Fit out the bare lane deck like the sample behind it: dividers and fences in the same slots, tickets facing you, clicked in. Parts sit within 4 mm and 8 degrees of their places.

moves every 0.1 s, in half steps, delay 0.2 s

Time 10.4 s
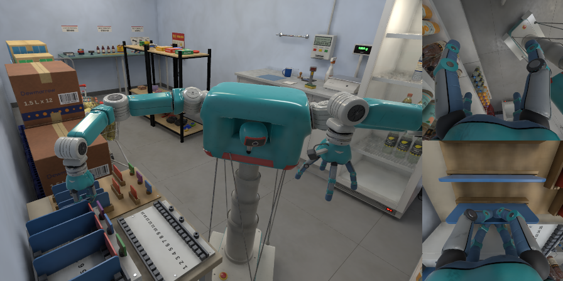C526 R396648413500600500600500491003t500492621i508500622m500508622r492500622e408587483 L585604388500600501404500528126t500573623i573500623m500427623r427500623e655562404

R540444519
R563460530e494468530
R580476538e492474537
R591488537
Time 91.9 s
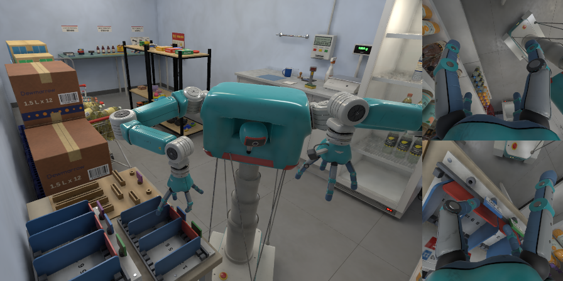C526 R479647412499600500564501423063t500463623i590500614m500538623r413500615e423594457 L585604388500600501404500528126t500573623i573500623m500427623r427500623e655562404

R442492564
R434498572i503500497r498500498
R430498574
R430498574i503500498
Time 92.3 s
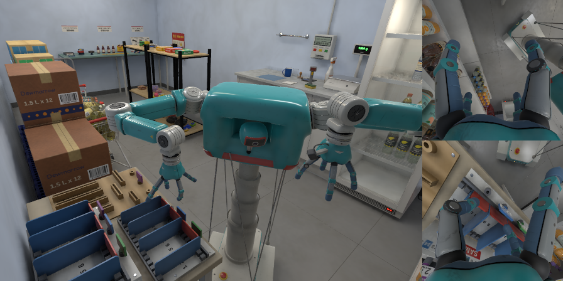C526 R469642422499600500564501423063t500462623i594500610m500538623r405500610e415590468 L585604388500600501404500528126t500573623i573500623m500427623r427500623e655562404

R431500575
R431500575
R430498574500498500500i501500499
R430500574
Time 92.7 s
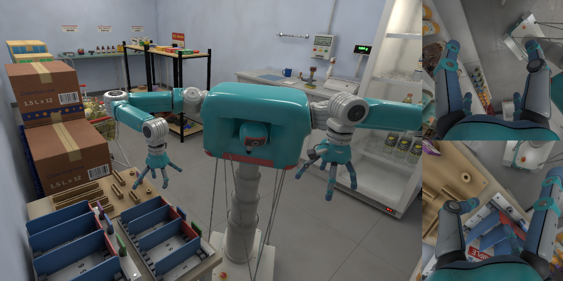C526 R456643436499600500564501423063t500462623i595500610m500538623r404500608e406584491 L585604388500600501404500528126t500573623i573500623m500427623r427500623e655562404

R431504575
R434508572501500499500
R444514565
R455518553500500500500
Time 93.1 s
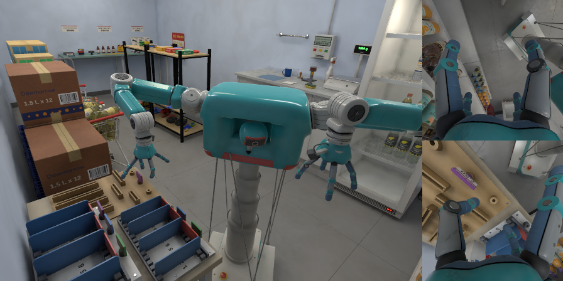C526 R439643455499600500565500424063t500462623i596500608m500538623r404500608e406571516 L585604388500600501404500528126t500573623i573500623m500427623r427500623e655562404

R468514536
R481508520
R493504510
hold
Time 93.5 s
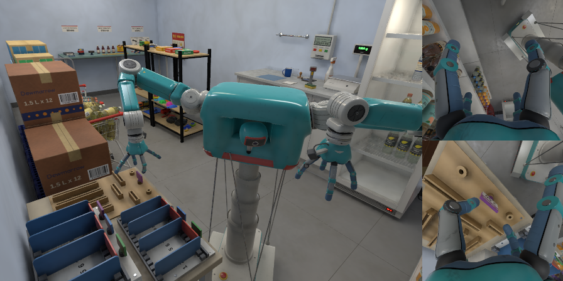C526 R428647466500600500565500424063t500462623i596500608m500538623r404500608e411560528 L585604388500600501404500528126t500573623i573500623m500427623r427500623e655562404

hold
R499508501
R497520503500502500500
R499530504
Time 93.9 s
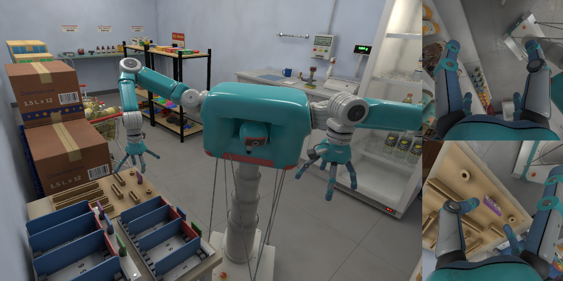C526 R427648467500600500565500424063t500462623i596500608m500538623r404500608e411560529 L585604388500600501404500529126t500573623i573500623m500427623r427500623e655562404

R500534503t500505500m500495500
R500530503
R499524501t500505500m500495500
R500512500t500506500m500494500
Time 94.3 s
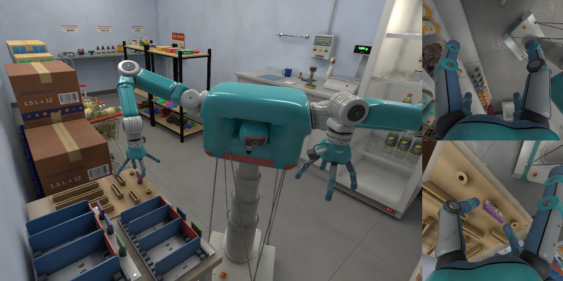C526 R427654468500600500564500423062t500463623i596500608m500538623r404500608e410563527 L585604388500600501404500528126t500573623i573500623m500427623r427500623e655562404

Rt500506500m500494500
Rt500506500m500494500
R500496503t500507497i499500501m500489496
R500488503t500521490i496500504m500469485r501500502
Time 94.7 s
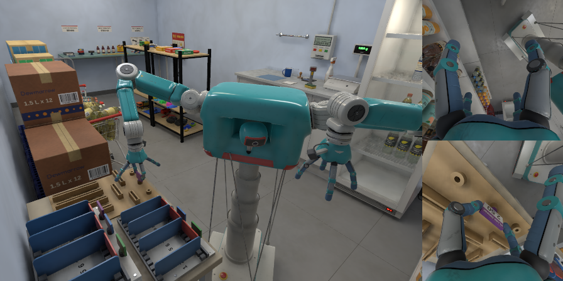C526 R427658468500600500564500423050t500469624i596500608m500532624r404500608e409565526 L585604388500600501404500528126t500573623i573500623m500427623r427500623e655562404

R501476501t500532481i495500504m500455469r503500503
R500460500t500534479i495500504m500453466r505500504
R503448497t500534479i495500504m500453465r505500504
R515444487i495500504m500453466r505500504
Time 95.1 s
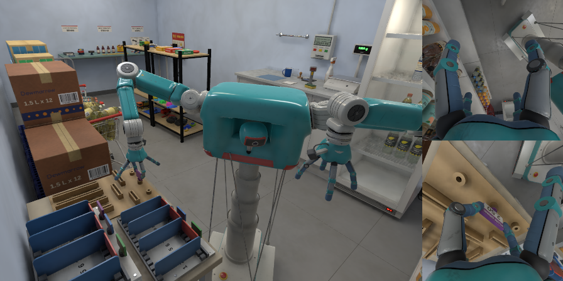C526 R427655468500600500564500423046t500472623i594500611m500531623r404500609e409564527 L585604388500600501404500528126t500573623i573500623m500427623r427500623e655562404

R528448474t500533480i495500504r505500504
R544462454i494500504r506500504
R559476438
R568488429r506500504e471568406
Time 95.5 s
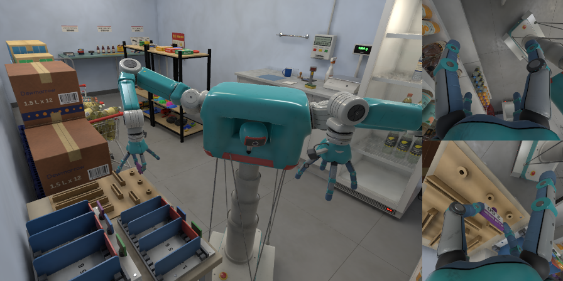C526 R430644465500600500564500423045t500472622i588500615m500531623r410500614e411561527 L585603388500600501404500528126t500573623i573500623m500427623r427500623e655562404

R573496426i497500502r506500503
R573496426497500500500i496500502r506500503
R573496426r506500503
R572498427i498500501r505500503
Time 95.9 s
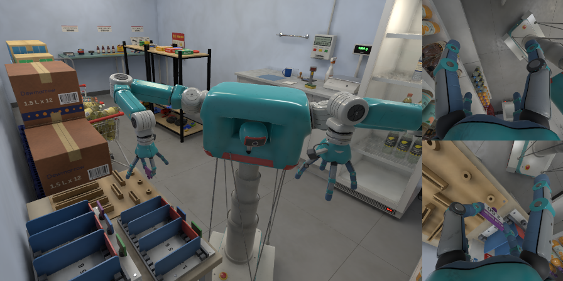C526 R445641450500600500564500423045t500472622i584500618m500531623r417500618e405575508 L585603388500600501404500528126t500573623i573500623m500427623r427500623e655562404

R569498430i498500501
R559500441
R548506455
R533522468499500499500
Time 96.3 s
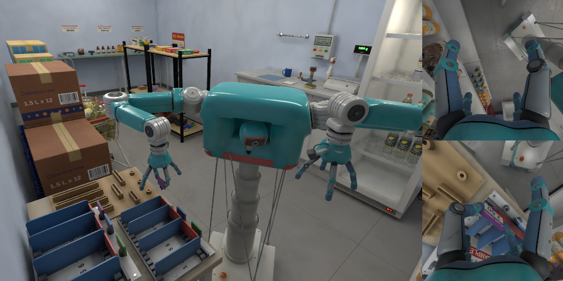C526 R460641433500600499564500423045t500472622i580500620m500531623r423500621e408587483 L585604388500600501404500528126t500573623i573500623m500427623r427500623e655562404

R521536481i498500501r501500500
R510536493
R503524500
R501510501
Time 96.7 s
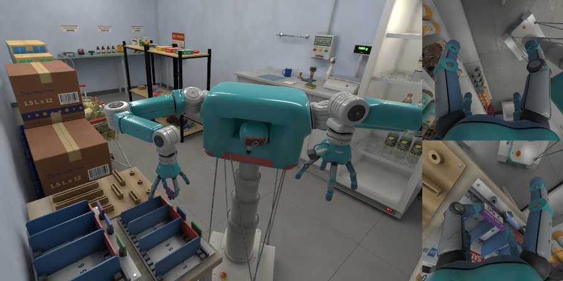C526 R468646425500600499564499423045t500472622i579500621m500531623r424500622e413593472 L585604388500600501404500528126t500573623i573500623m500427623r427500623e655562404

R501502501
hold
R499498501
hold
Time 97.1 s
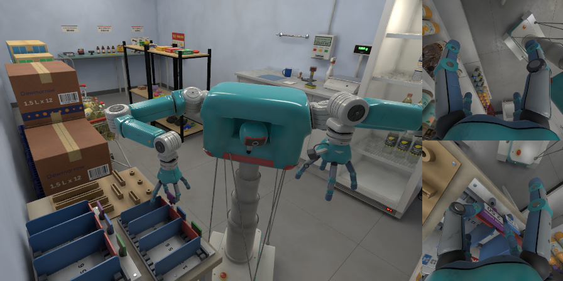C526 R468650425500600499564499423045t500472622i577500621m500531623r425500622e414595472 L585604388500600501404500528126t500573623i573500623m500427623r427500623e655562404

hold
hold
R501500501503500503500
R500502503507500504500
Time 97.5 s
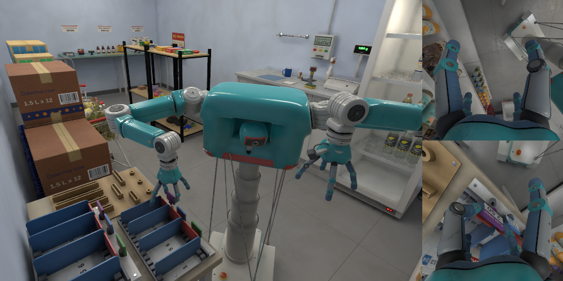C526 R468650425500600499564499423045t500472622i577500621m500531623r425500622e413595472 L585604388500600501404500528126t500573623i573500623m500427623r427500623e655562404

R500502503507500504500
R499504501506500503500
R501508501503500503500
R501512501
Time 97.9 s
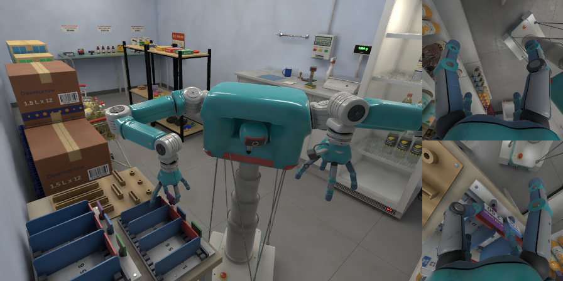C526 R468651425498600503564504423045t500472622i577500621m500531623r425500622e414595470 L585604388500600501404500528126t500573623i573500623m500427623r427500623e655562404

R500514503
R499512501
R501512501
R501510501
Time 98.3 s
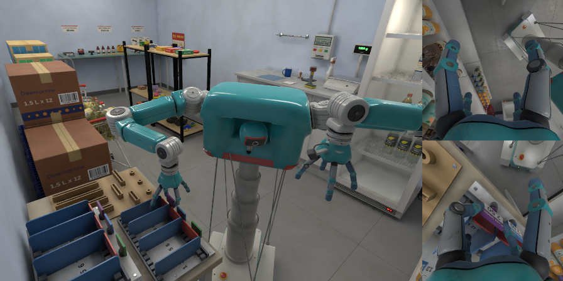C526 R468654425497600504564505423045t500472622i577500621m500531623r425500622e415597470 L585604388500600501404500528126t500573623i573500623m500427623r427500623e655562404

hold
hold
R501498501
R500488503
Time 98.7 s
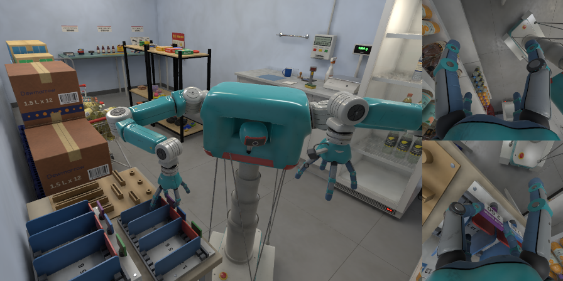C526 R468655425498600503564504423045t500472622i577500621m500531623r425500622e415597470 L585603388500600501404500528126t500573623i573500623m500427623r427500623e655562404

R501478501
R501474501e500480494
R500482503
R500492500
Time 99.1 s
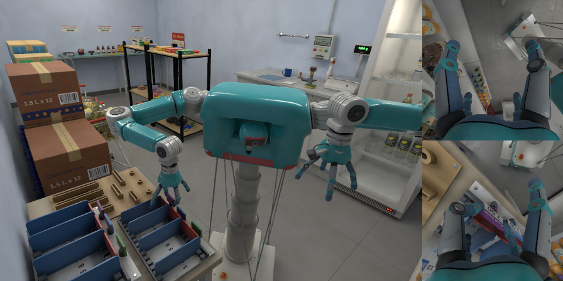C526 R468653425497600504564505423045t500472622i577500621m500531623r425500622e415596470 L585604388500600501404500528126t500573623i573500623m500427623r427500623e655562404

hold
hold
hold
R501502501
R501508501503500500500
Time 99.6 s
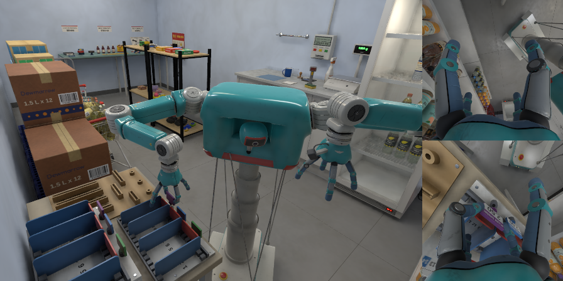C526 R468651425497600504564505423045t500472622i577500621m500531623r425500622e415594469 L585604388500600501404500528126t500573623i573500623m500427623r427500623e655562404

R501510501
R500508500
R500508500
R501510501
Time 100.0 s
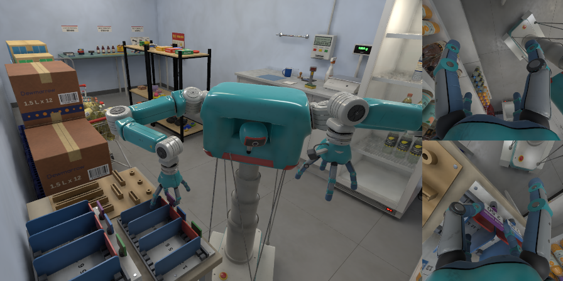C526 R468653425497600506564506424045t500472622i577500621m500531623r425500622e415595469 L585604388500600501404500528126t500573623i573500623m500427623r427500623e655562404

R501510501
R500512503
R500512503
hold
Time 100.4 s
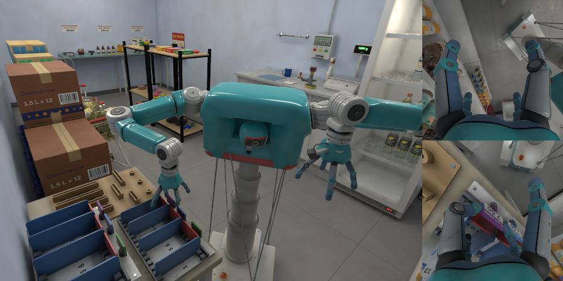C526 R468655425497600505564506423045t500472622i577500621m500530623r425500622e415596469 L585603388500600501404500528126t500573623i573500623m500427623r427500623e655562404

hold
R501500501
R501490501
R501480501
R501476501
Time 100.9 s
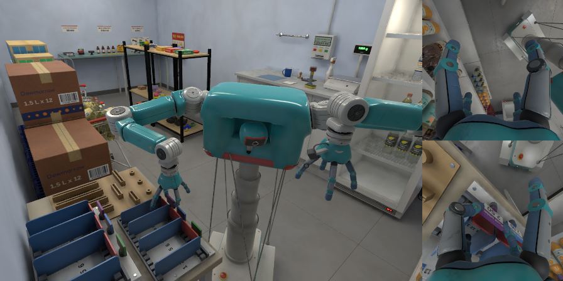C526 R468655425498600504564504423045t500472622i577500621m500531623r425500622e415596470 L585604388500600501404500528126t500573623i573500623m500427623r427500623e655562404

R499482501
hold
R500496500
hold
